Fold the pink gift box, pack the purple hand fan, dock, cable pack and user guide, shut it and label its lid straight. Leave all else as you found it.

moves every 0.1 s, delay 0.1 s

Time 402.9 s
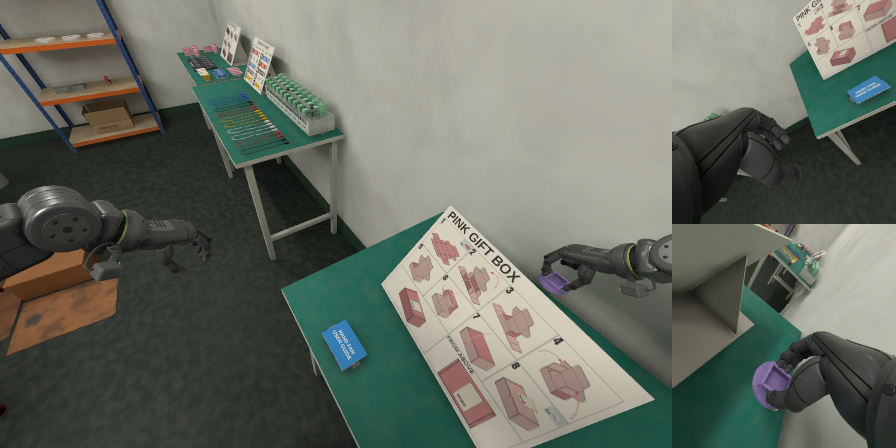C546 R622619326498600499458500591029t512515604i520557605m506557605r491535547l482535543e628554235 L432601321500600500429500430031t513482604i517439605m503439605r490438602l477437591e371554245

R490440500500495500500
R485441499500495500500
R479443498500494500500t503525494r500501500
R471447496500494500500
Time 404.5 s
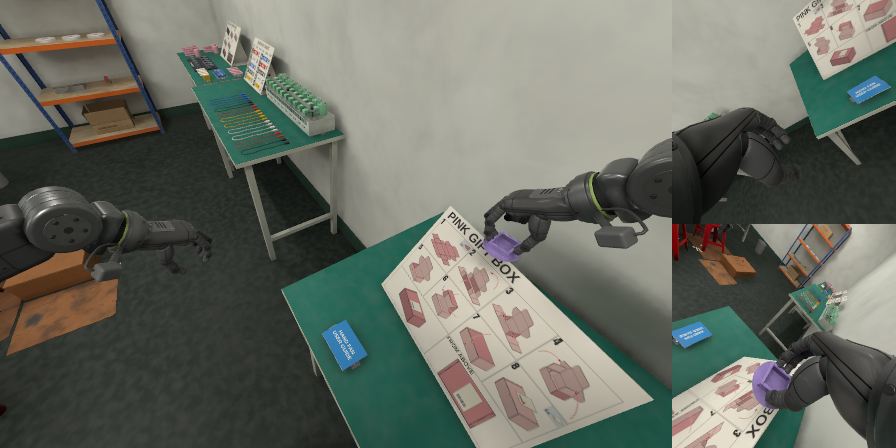C546 R568583317501600500437500577029t513515605i520557605m506557605r491536547l482535543e628554242 L432602321500600500429500430031t513482604i517439605m503439605r490438602l477437591e371554245

hold
hold
hold
hold
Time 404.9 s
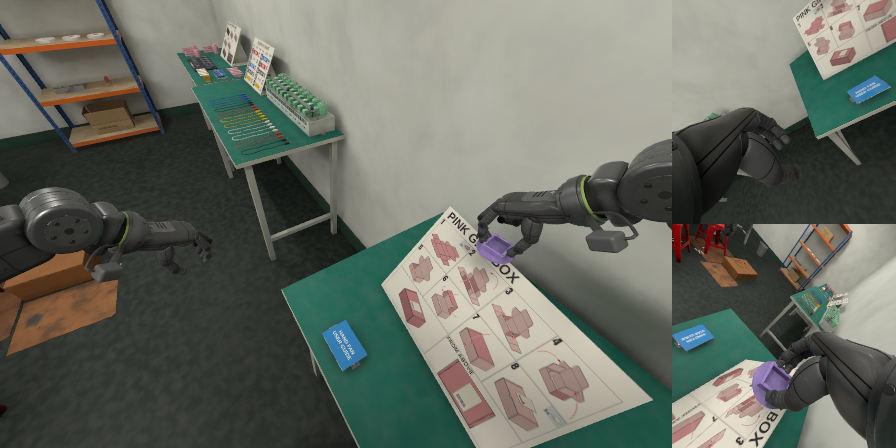C546 R567583317500600500436500577029t513515605i520557605m506557605r491536547l482535543e628554242 L432602321500600500429500430031t513482604i517439605m503439605r490438602l477437591e371554245

B498500497
B493499489
B486498477
B478498465
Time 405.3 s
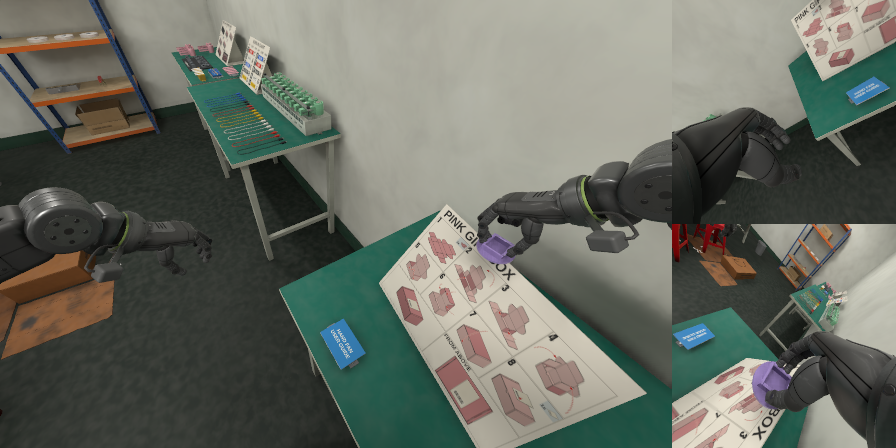C546 R567583316500600500436500577029t513515605i520557605m506557605r491536547l482535543e628553240 L432602320500600500429500430031t513482604i517439605m503439605r490438602l477437591e372554244

B471497453
B465497444
B460497436
B456497429
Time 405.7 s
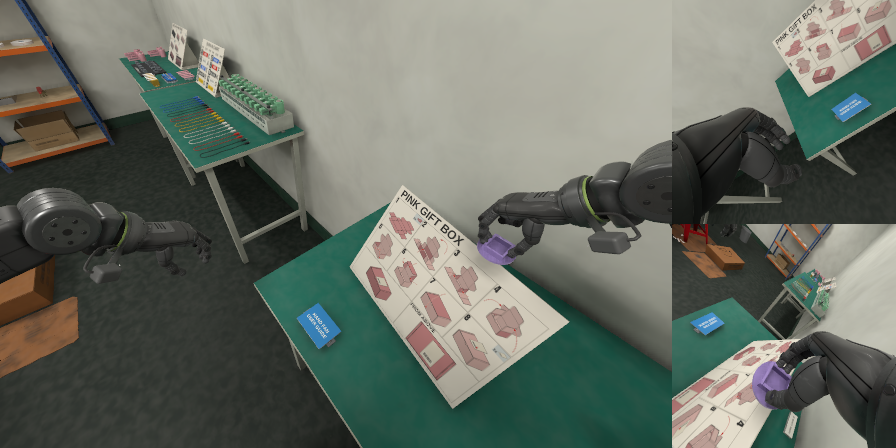C546 R567583316500600500436500577029t513515605i520557605m506557605r491536547l482535543e628553241 L432602321500600500429500430031t513482604i517439605m503439605r490438602l477437591e371554245

B454497424
B452497422
B451497421
B452497423
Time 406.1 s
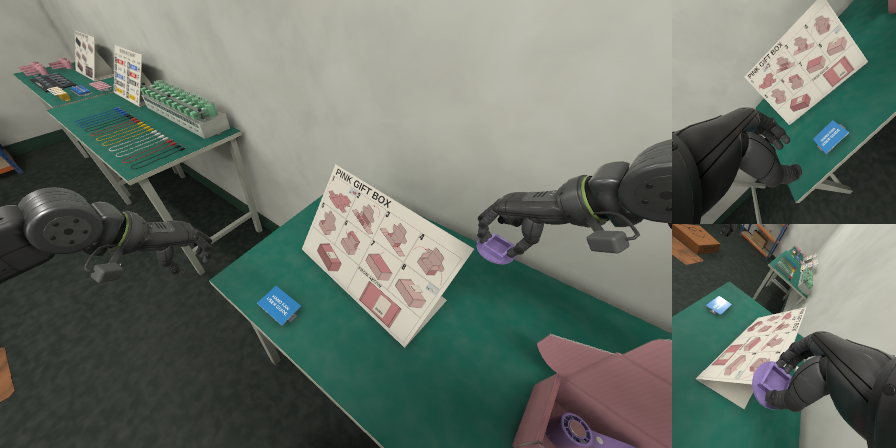C546 R567583317500600500436500577029t513515605i520557605m506557605r491536547l482535543e627554241 L432602321500600500429500430031t513482604i517439605m503439605r490438602l477437591e371554245

B455497427
B459497433
B463497440
B469497450
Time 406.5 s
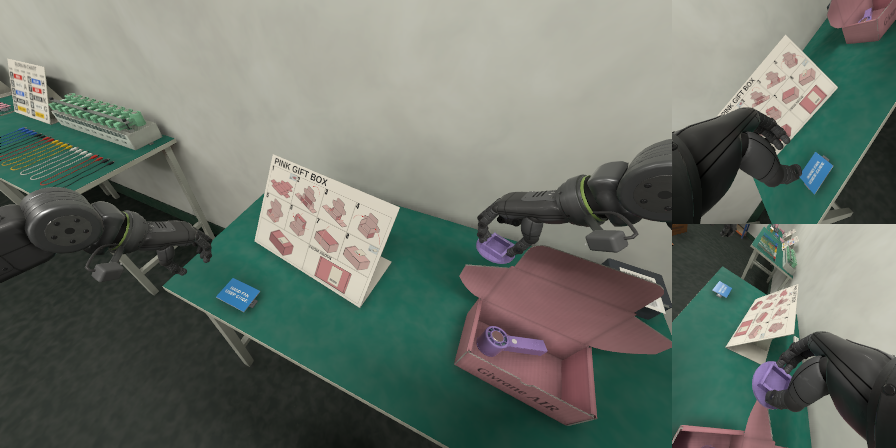C546 R567583317500600501436499577029t513515605i520557605m506557605r491536547l482535543e627554243 L432602321500600500429500430031t513482604i517439605m503439605r490438602l477437591e371554246

B476498460
B483498472
B490499484
hold
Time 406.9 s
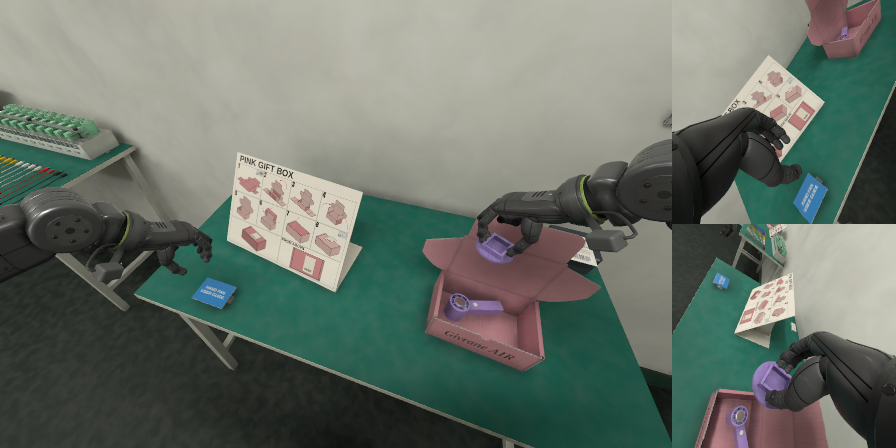C546 R567583317500600501436499577029t513515605i520557605m506557605r491536547l482535543e627554243 L432602321500600500429500430031t513482604i517439605m503439605r490438602l477437591e371554247

hold
hold
hold
hold
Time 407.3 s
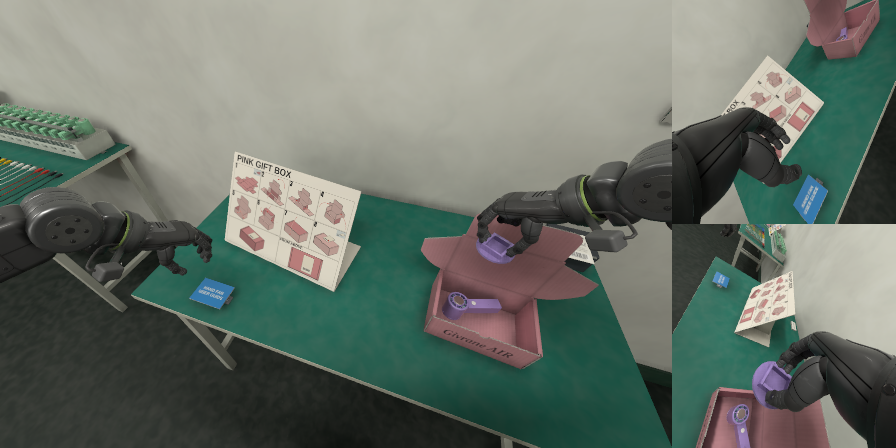C546 R567583317500600500436500577029t513515605i520557605m506557605r491536547l482535543e628554241 L432602321500600500429500430031t513482604i517439605m503439605r490438602l477437591e371554245

R500499497500500500500
R500499498
hold
Rt503525493m499488496
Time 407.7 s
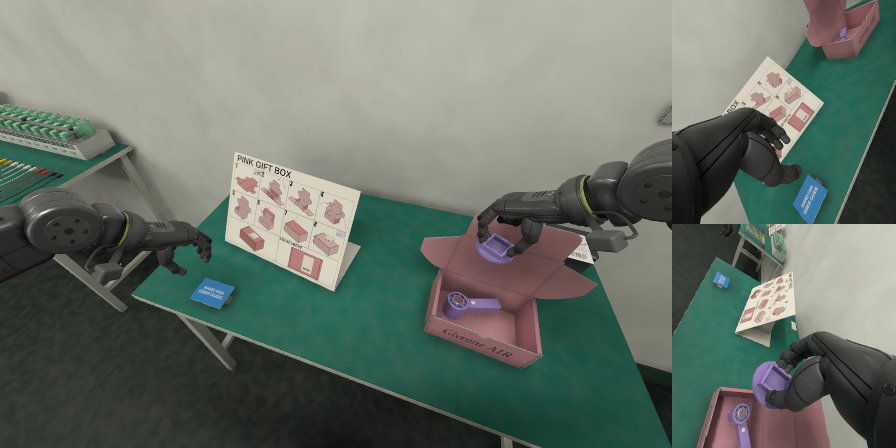C546 R567583317500600500436500577029t513515605i520557605m506557605r491536547l482535543e628554242 L432602321500600500429500430031t513482604i517439605m503439605r490438602l477437591e371554246

hold
hold
R513521497500502500500
R525542495500504500500
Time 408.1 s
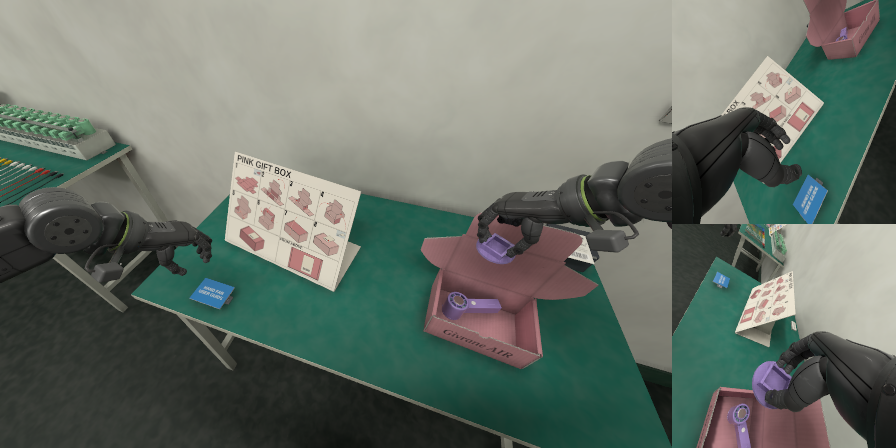C546 R568585317500600500437500577029t513515605i520558606m505557606r491536547l482535543e628554241 L432602321500600500429500430031t513482604i517439605m503439605r490438602l477437591e371554245

R535558494500505500500t502523494m500489496
R537560493500506500500
R538561493500506500500
R537561493500506500500t501522495i499489497
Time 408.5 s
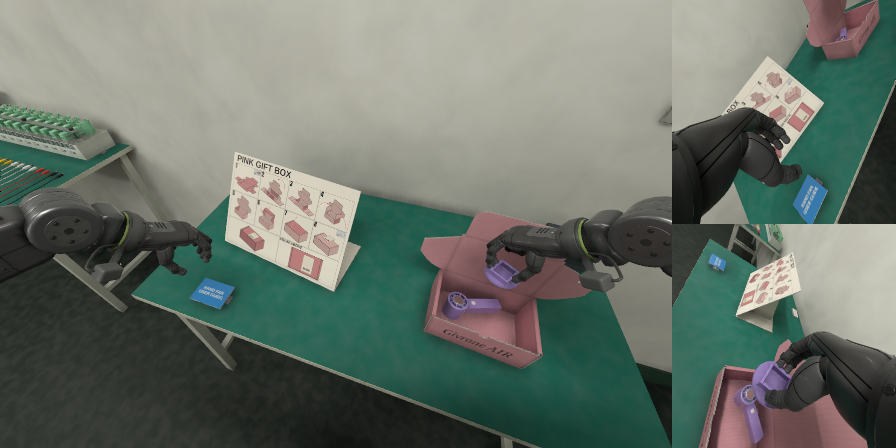C546 R580606315499600500442500581029t513515605i520558606m505557606r491536547l482535543e629551232 L432602321500600500429500430031t513482604i517439605m503439605r490438602l477437591e371554246

R537561494501505499500
R536561494501505499500
R534562494501504499500m499490497
R530559494500503500500
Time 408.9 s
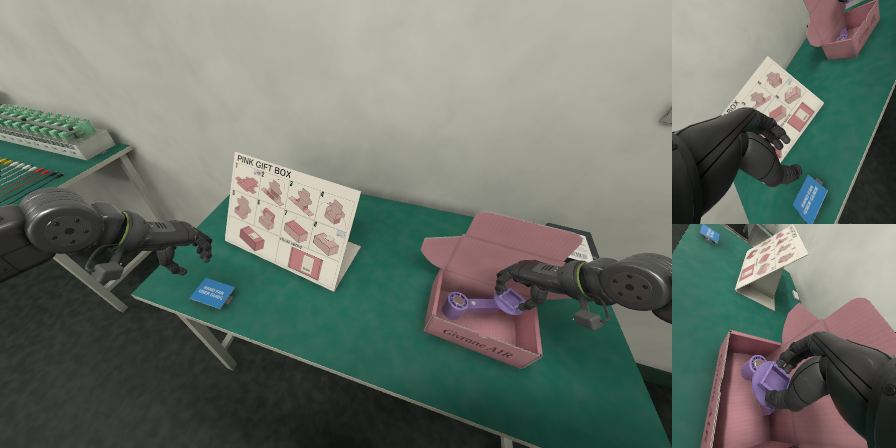C546 R593628313499600500447500585030t513515605i520557606m505557606r491536547l482535543e629552231 L432602321500600500429500430031t513482604i517439605m503439605r490438602l477437591e371554246

R520541495
R510520497500501499500
hold
hold
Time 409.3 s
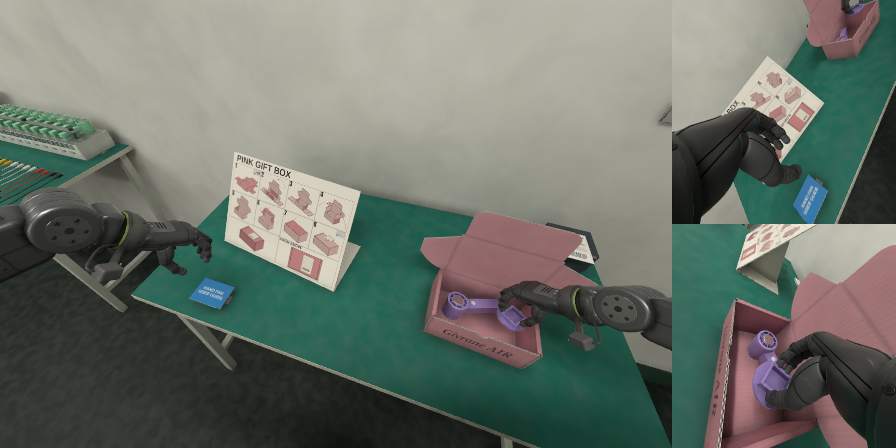C546 R598639312500600500448500586030t513515605i520558606m505557606r491536547l482535543e628555233 L432602321500600500429500430031t513482604i517439605m503439605r490438602l477437591e371554245

hold
R499514499
R500530499
R500541499
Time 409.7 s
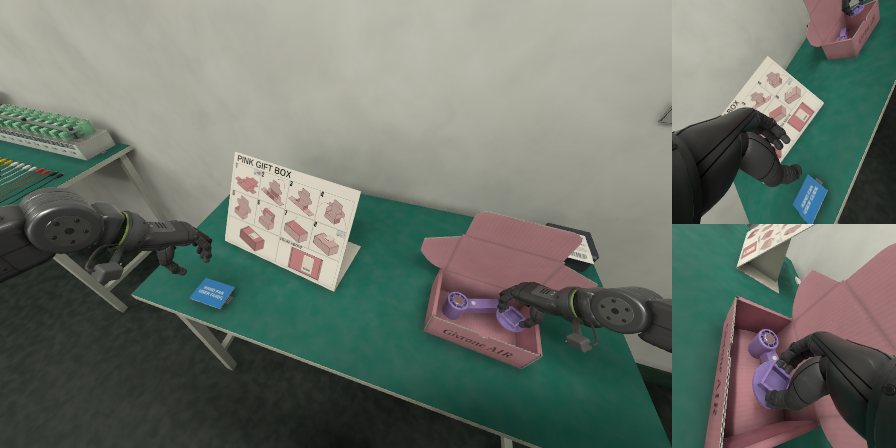C546 R599643312500600500448500586030t513515605i520558606m505557606r491536547l482535543e629557235 L432602321500600500429500430031t513482604i517439605m503439605r490438602l477437591e371554246

R500543499
R500543498
R500541498
R500534498
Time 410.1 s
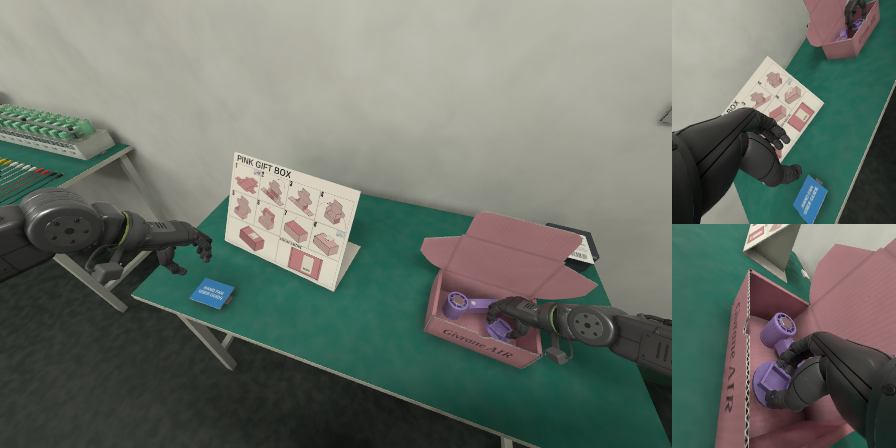C546 R598659312500600500448500586030t513515605i520558606m505557606r491536547l482535543e627566240 L432602321500600500429500430031t513482604i517439605m503439605r490438602l477437591e371554245

R500524499
R500513499
hold
hold
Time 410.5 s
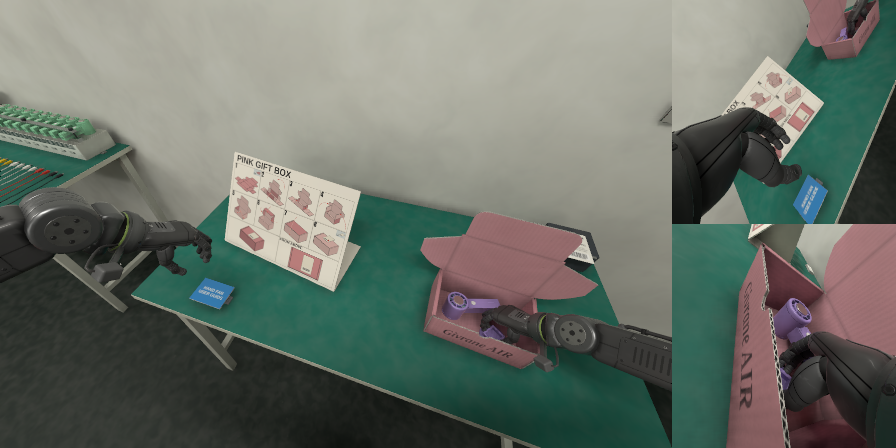C546 R598665312500600500448500586030t513515605i520557605m505557606r491536547l482535543e626570241 L432602321500600500429500430031t513482604i517439605m503439605r490438602l477437591e371554245

hold
Rt501511498i499494498m500495498
Rt500499500i500499500m500499500
Ri500501500m500501500
Rt500499500i500502500m500502500
Rt500499500i500503500m500503500
Rt500498500i500503500m500503500
Rt500494499i500508500m500511499r500500501l500500501
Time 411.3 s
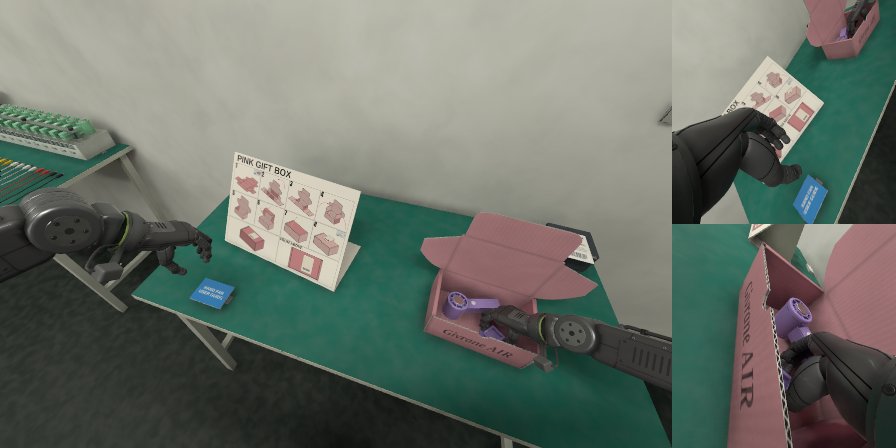C546 R598665312500600500448500586036t513512605i520561605m505560606r491536547l482535543e626570242 L432602321500600500429500430031t513482604i517439605m503439605r490438602l477437591e371554246

Rt500496500m500512499r500498505l501498503
Rt500499500r500499504l501498504
Rt500502500m500502500l500499502
R500494499m500498500r500498503l500499502
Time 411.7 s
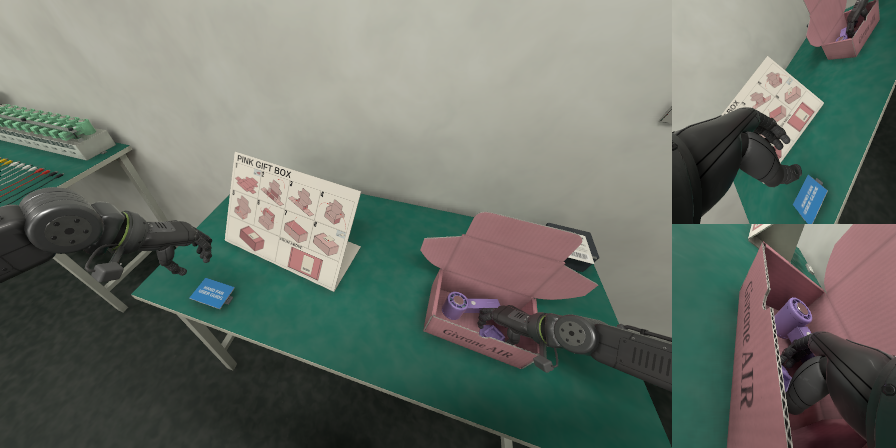C546 R598665312500600500448500586048t513509605i520567605m505571605r491535551l482533546e626570242 L432602321500600500429500430031t513482604i517439605m503439605r490438602l477437591e371554245

R500485499t500502500m500497500r500498503l500499502
R500470499
R500455499
R500444499r500501501l501500501
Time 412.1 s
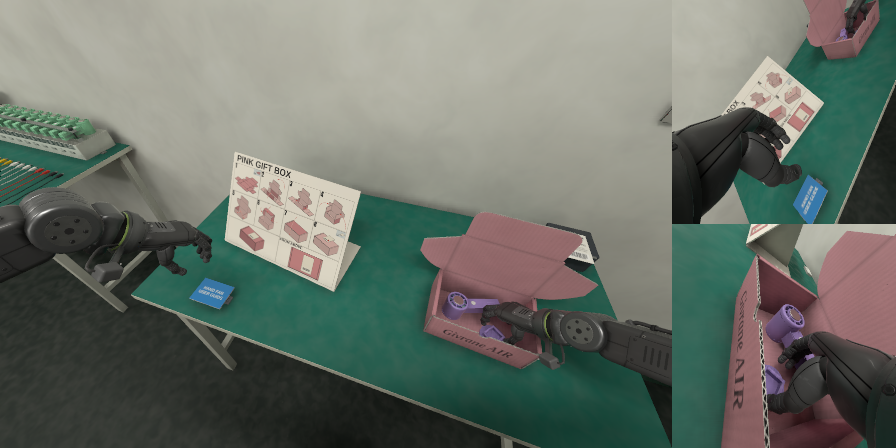C546 R599656312500600500448500586044t513511605i520568605m505568605r491533554l482532548e627564239 L432602321500600500429500430031t513482604i517439605m503439605r490438602l477437591e371554245

R499439499
R495438500r500501501
R487439502500502501500l500501501
R480440503500504501500
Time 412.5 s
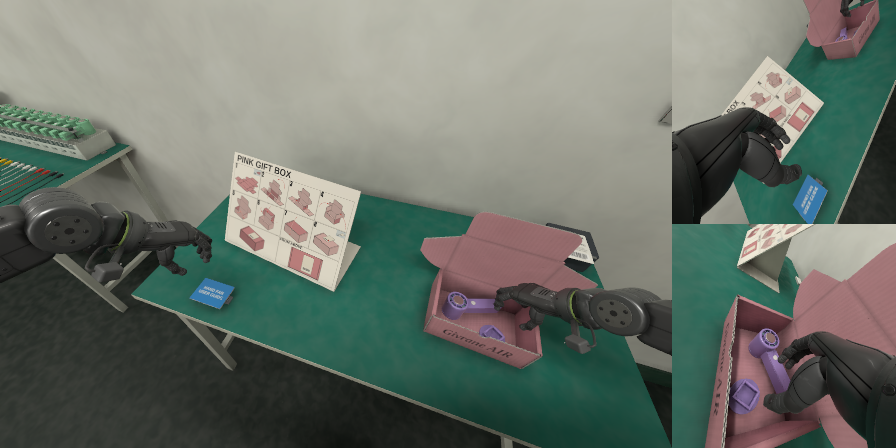C546 R597635312501600500449500586044t513511605i520568605m505568605r492534555l482532549e629553232 L432602321500600500429500430031t513482604i517439605m503439605r490438602l477437591e371554246

R476440503500506501500
R476440503500506500500e501492490
R476440504500506500500
R476441504500506500500
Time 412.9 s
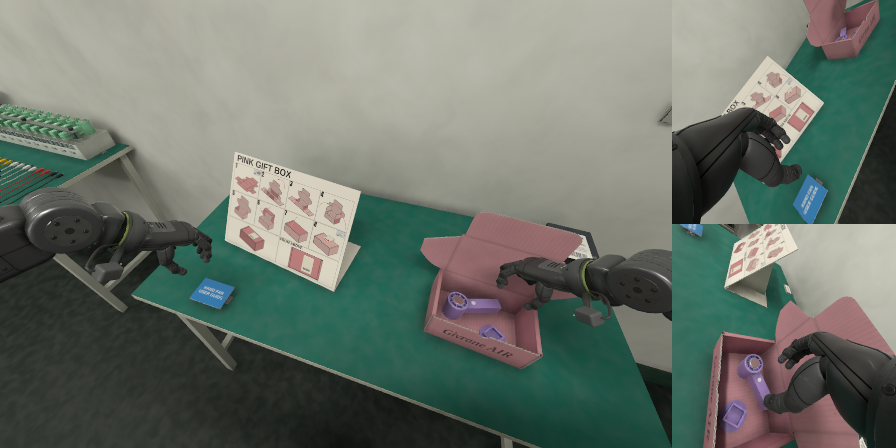C546 R589613314501600500455500589044t513511605i520568605m505568605r491534555l482533550e629549228 L432602321500600500429500430031t513482604i517439605m503439605r490438602l477437591e371554246

R476441504500505501500
R476441503500505501500
R476441503500505501500
R481452502500505500500
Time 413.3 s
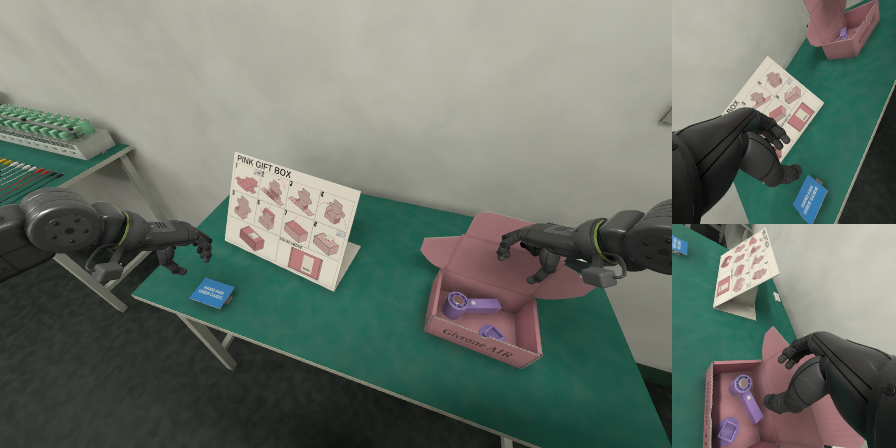C546 R580592315500600500462500592044t513511605i520568605m505568605r491534555l482533550e629549230 L432602321500600500429500430031t513482604i517439605m503439605r490438602l477437591e371554246

R489472501
R496489500
hold
hold
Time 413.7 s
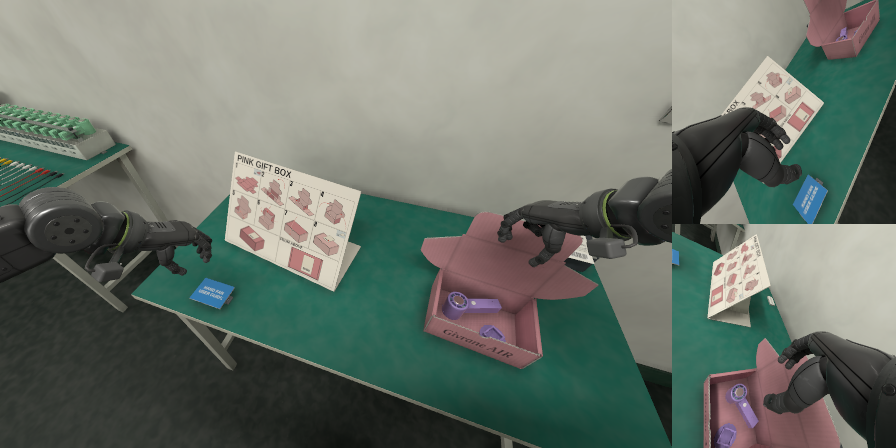C546 R578585316500600500464500593044t513511605i520568605m505568605r491534555l482533550e629550233 L432602321500600500429500430031t513482604i517439605m503439605r490438602l477437591e371554245

hold
B502500503
B507501510
B514502521
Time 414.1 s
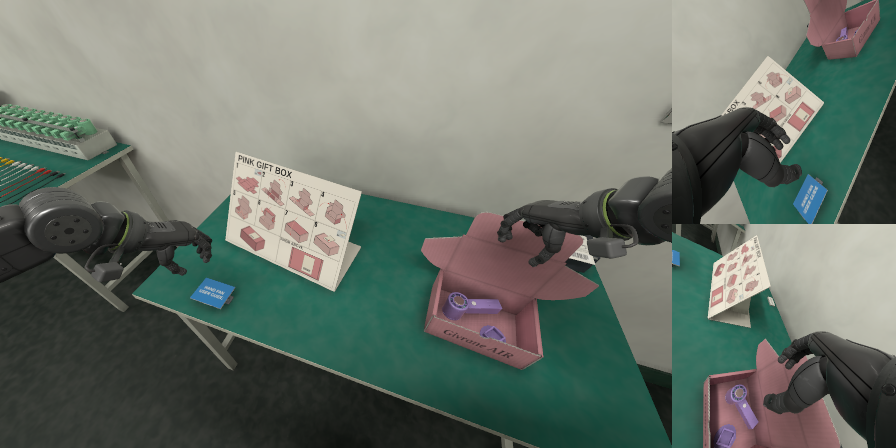C546 R578585316500600501464499593044t513511605i520568605m505568605r491534555l482533550e628550234 L432602321500600500429500430031t513482604i517439605m503439605r490438602l477437591e371554247

B522504533
B529505545
B535506554
B540507562
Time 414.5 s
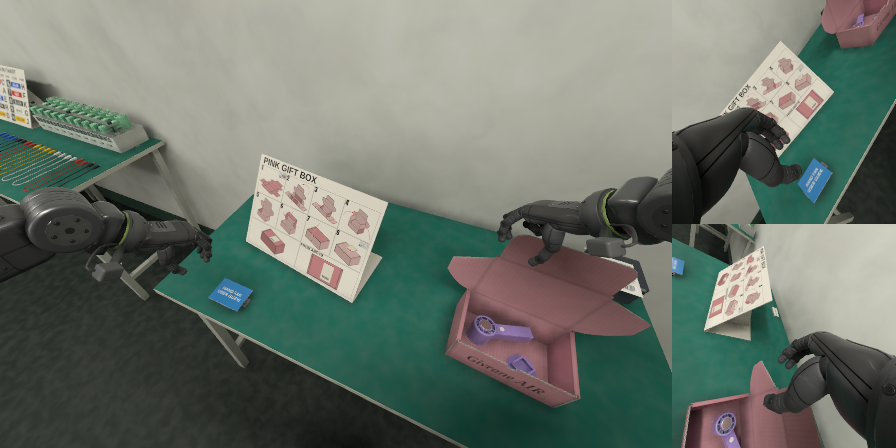C546 R578586316500600500464500593044t513511605i520568605m505568605r491534555l482533550e628550234 L432602321500600500429500430031t513482604i517439605m503439605r490438602l477437591e371554246

B544509569
B548510575
B550510578
B551510579
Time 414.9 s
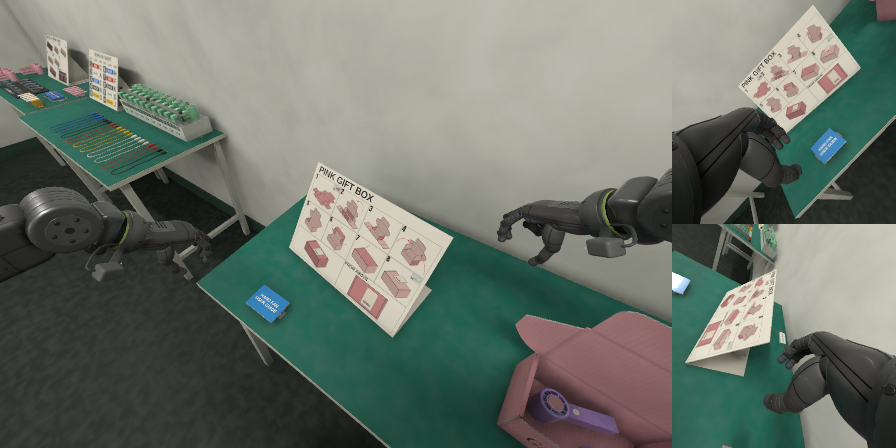C546 R578586316500600500464500593044t513511605i520568605m505568605r491534555l482533550e628550233 L432602321500600500429500430031t513482604i517439605m503439605r490438602l477437591e371554246

B551510579
B551510578
B548510575
B544509569
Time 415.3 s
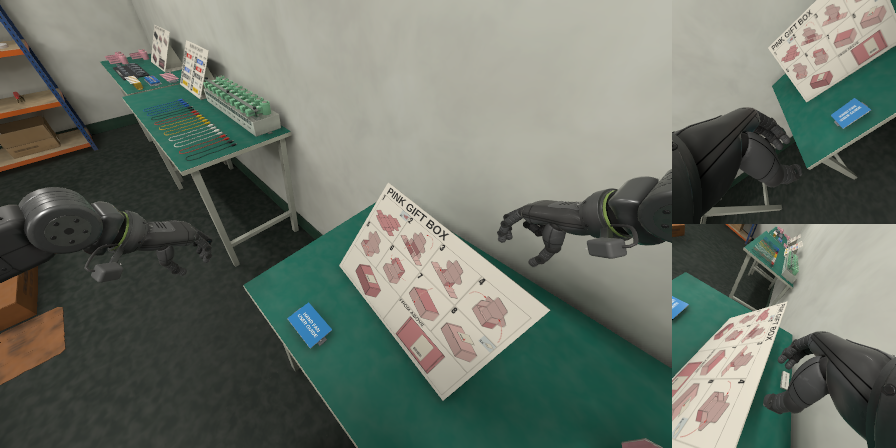C546 R578586316500600500464500593044t513511605i520568605m505568605r491534555l482533550e628550232 L432602321500600500429500430031t513482604i517439605m503439605r490438602l477437591e371554245

B540508562
B535506554
B528505544
B521503533
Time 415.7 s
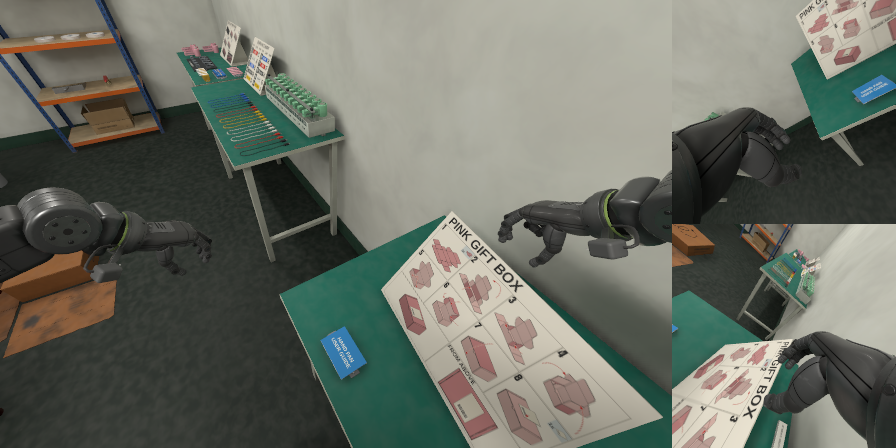C546 R578585315500600500464500593044t513511605i520568605m505568605r491534555l482533550e629550231 L432602320500600500429500430031t513482604i517439605m503439605r490438602l477437591e371554244

B514502522
B507501510
hold
hold
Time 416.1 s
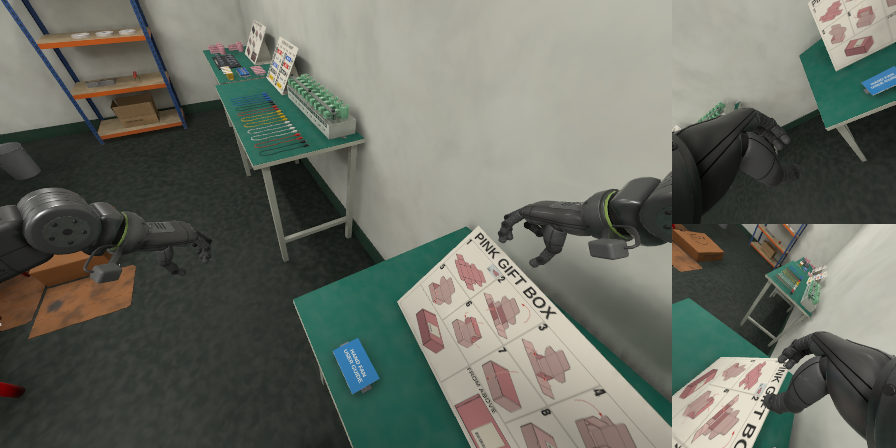C546 R578585315500600500464500593044t513511605i520568605m505568605r491534555l482533550e629550232 L432602320500600500429500430031t513482604i517439605m503439605r490438602l477437591e371554244

hold
hold
hold
hold
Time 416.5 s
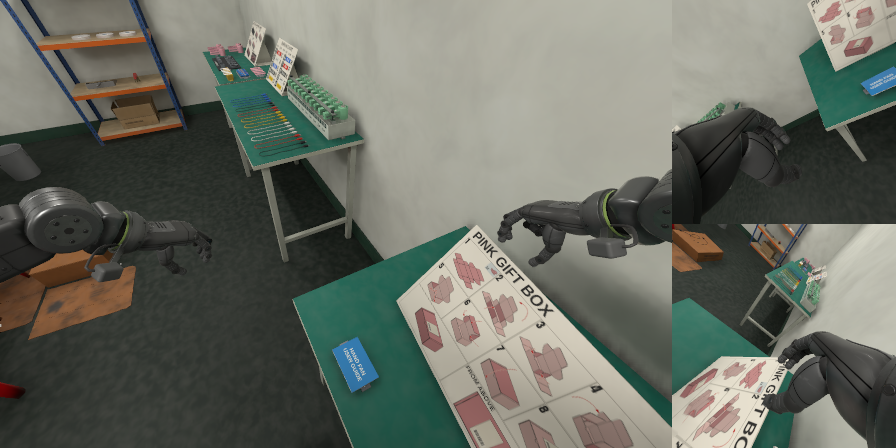C546 R578586316500600500464500593044t513511605i520568605m505568605r491534555l482533550e629550233 L432602321500600500429500430031t513482604i517439605m503439605r490438602l477437591e371554246

hold
hold
Li500499500
Lt499505501i501493502m500497501r500503499
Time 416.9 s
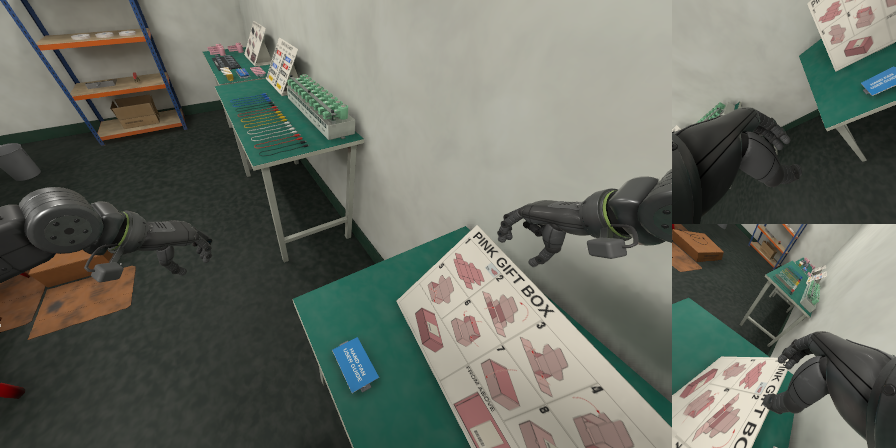C546 R578585316500600500464500593044t513511605i520568605m505568605r491534555l482533550e629550233 L432602321500600500429500430031t513482604i517439605m503439605r490438602l477437591e371554246

Lt499515502i501484502m501488502r500515491l501509498
Lt500523500i502479500m502479501r501527474l504523488
Lt500523498i502481498m502476499r502525460l505530470
Li501486497m501482498r502513465l503520465
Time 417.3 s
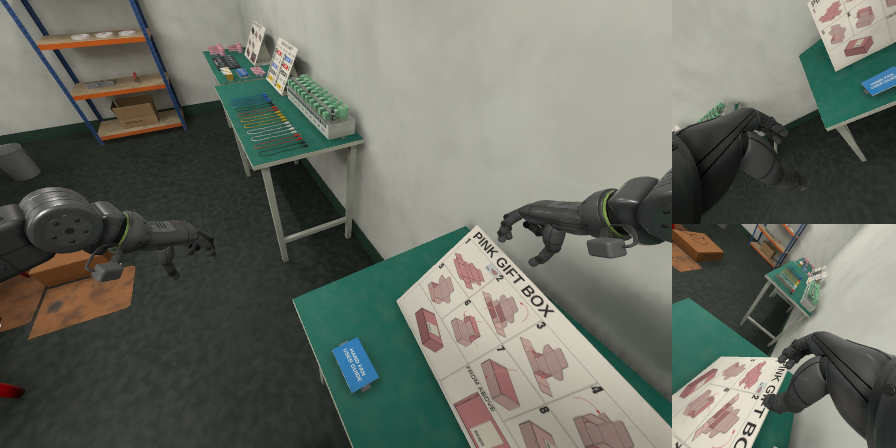C546 R578586316500600500464500593044t513511605i520568605m505568605r491534555l482533550e629550233 L432602321500600500429500430071t512502605i519418606m505420607r491464578l481460580e371554245

Lt500508498r500502478l501508472
Li500497499r500499492l500500486
Lr500499497
hold
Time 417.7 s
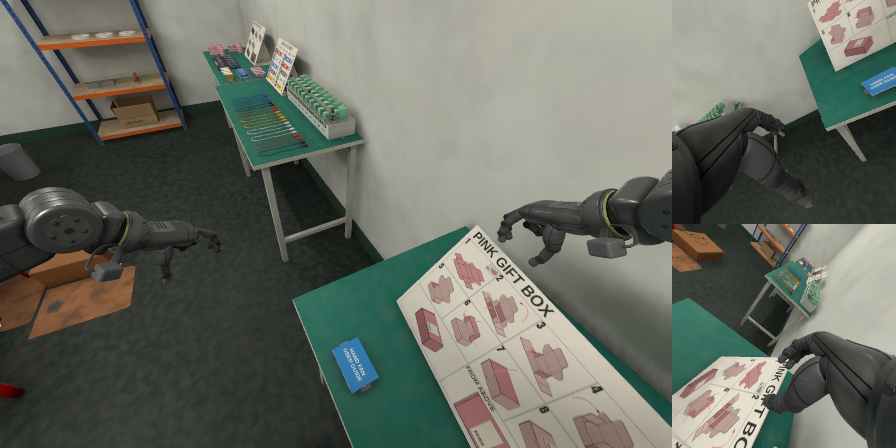C546 R578585316500600500464500593044t513511605i520568605m505568605r491534555l482533550e629550233 L432602321500600500429500430081t512510603i520411604m505410605r492466556l482467551e371554245

R502499499500501500500t500498500i500502500m500502500 L502501498r500500499l501500499
R518496498500511500500t500495500i500505500m500505500 L518509493500502500500
R538492498501523501500 L537519487500505500500
R554489498501532501500 L552526482500507500500
R560488498501535501500 L557528480500508500500
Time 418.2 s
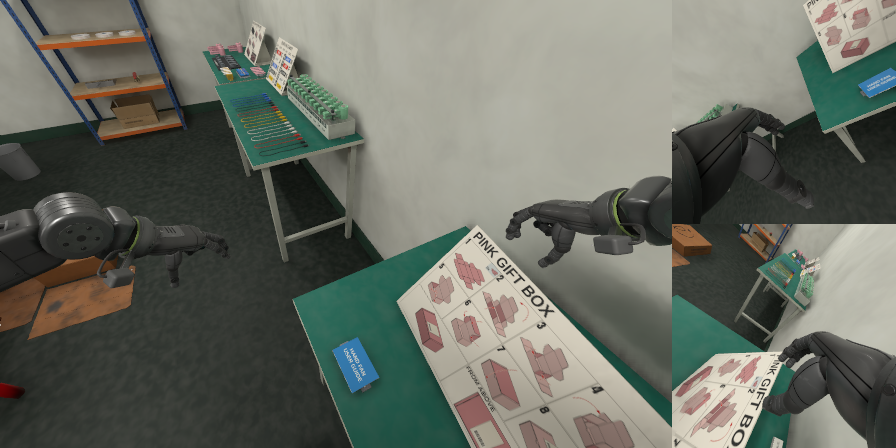C546 R586584316500600501480499598053t513507605i520572605m505572605r491534555l482533550e629547227 L440606319500600500427500432081t512510603i520411604m505410605r491466556l482467551e373555250

R561489499501536500500 L558528480500508500500
R560491500501537500500 L558528480500508499500
R559497502501538500500 L558527480500508499500e521520542
R558505505501539500500 L557527480500508499500e526522543
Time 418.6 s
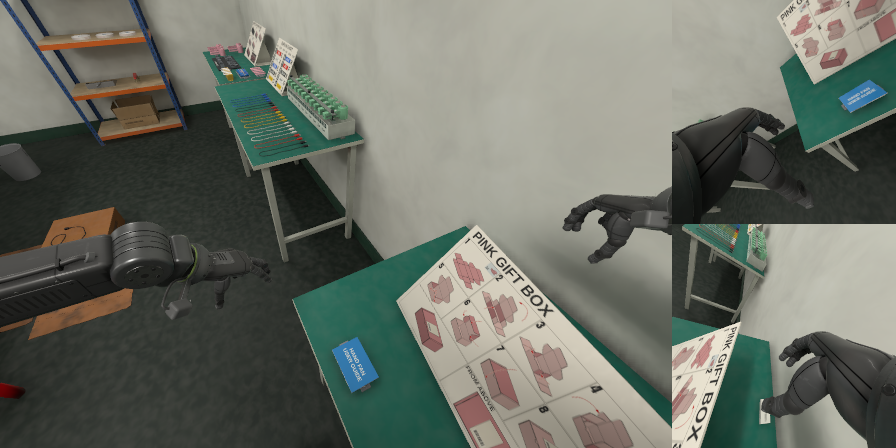C546 R607580316499600502524498597054t513506605i520572605m505573605r491534555l482533550e628544221 L460617312499600500420499440081t512510603i520411604m505410605r491466556l482467551e378562264

R555515509501538500500 L557527480501508500500e531524544
R550525513501537500500 L557528480501508500500
R543536516500534500500 L557528481501508500500
R535543518500530500500 L557529481500508499500
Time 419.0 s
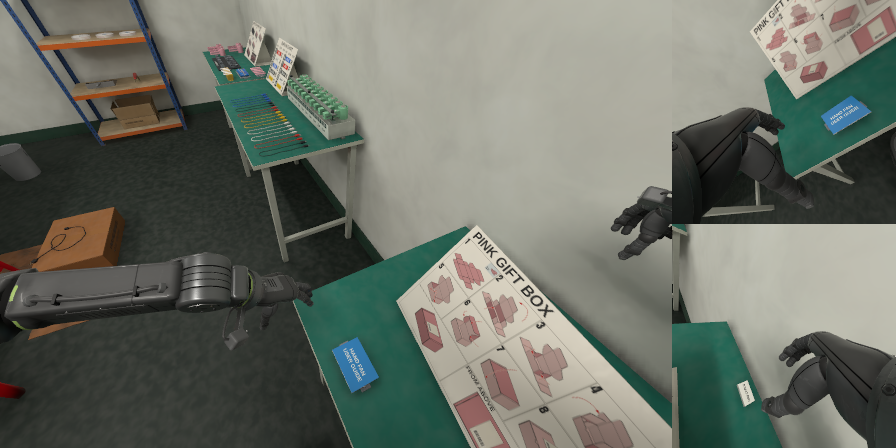C546 R626586320499600503565499576054t513506605i520572605m505573605r491534555l482533550e628547227 L481627305499600500415499448081t512510603i520411604m505410605r491466556l482467551e390571280

R528549517500525499500 L556529480500507499500
R522553514501520499500 L555531480500506499500
R516556510501515499500 L552534481
R511558507501510499500 L547537483
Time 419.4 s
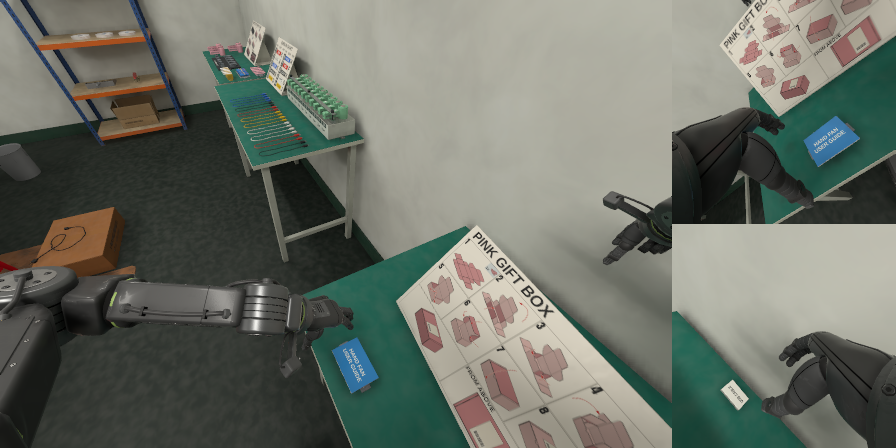C546 R636604325499600503584499554054t513506605i520572605m505573605r491534555l482533550e628554236 L501637298500600500411499455081t512510603i520411604m505410605r491466556l482467551e407585288

R507560505501507499500 L531528488501501500500
R505560504 L515515493
R502561503500502499500
R501561502
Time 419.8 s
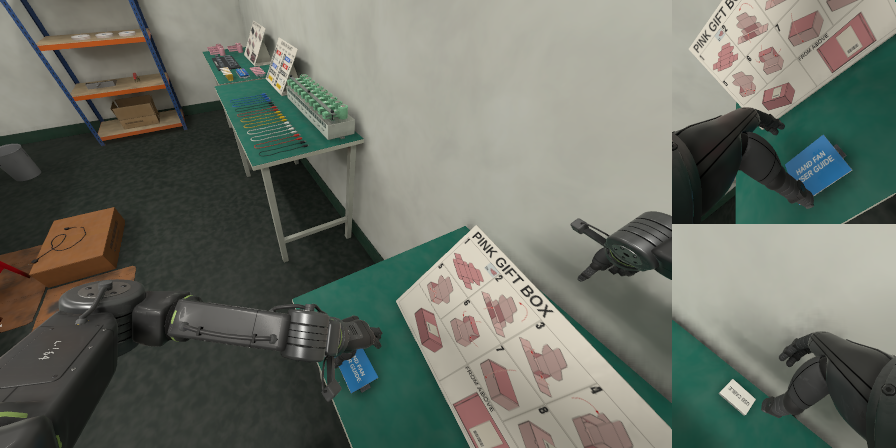C546 R640625328500600504588498547054t513506605i520572605m505573605r491534555l482533550e626561242 L511646294499600500410500456081t512510603i520411604m505410605r491466556l482467551e415592289

R500561501e492526519 L498500500
R500559501e491525518
R500542500 Le500496503
hold
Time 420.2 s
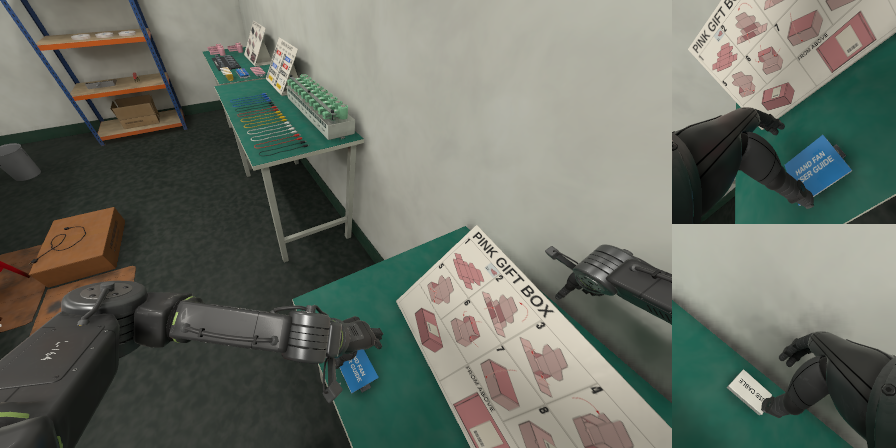C546 R641646328500600504589498546054t513506605i520572605m505573605r491534555l482533550e624569248 L511646294500600500410500456081t512510603i520411604m505410605r491466556l482467551e415592289

R498506499
hold
hold
hold
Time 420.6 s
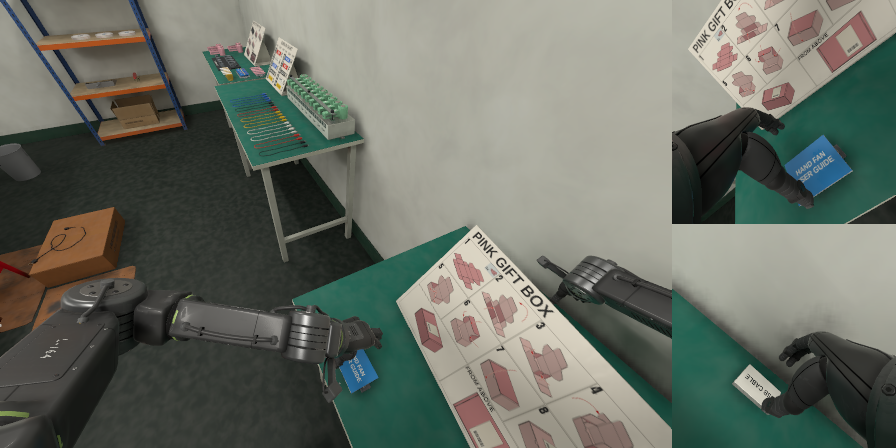C546 R641649328500600504589498546054t513506605i520572605m505573605r491534555l482533550e624570248 L511646294500600500410500456081t512510603i520411604m505410605r491466556l482467551e415591289

hold
hold
L498500499
hold
hold
